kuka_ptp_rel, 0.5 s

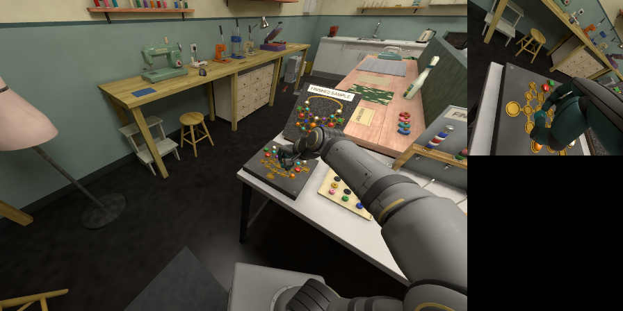R joints -42 -16 -36 113 2 43 -18, 455 47 115, 0 0 -100, 93 36 0, 5, tips 15 25 91, 16 49 92, 6 38 53. Torso joints 407. Base. Head 8 42. Camera 38 170 528, 73 10 -68, 14 -99 0

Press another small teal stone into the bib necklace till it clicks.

PTP_REL {A1 -3.61, A2 16.86, A3 -5.93, A4 -6.49, A5 17.82, A6 -5.46, A7 -12.24}
GRIP(0.0)
